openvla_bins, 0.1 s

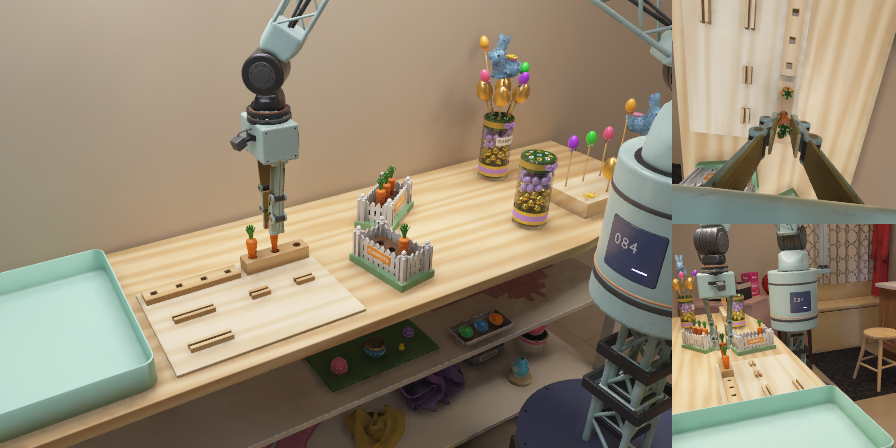R -139 -7 1400, -1 88 48, -48 -43 77, 23. Base. Camera 1543, 0 -88 -48

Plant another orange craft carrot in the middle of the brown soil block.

137 118 122 128 139 136 26 128 128 128
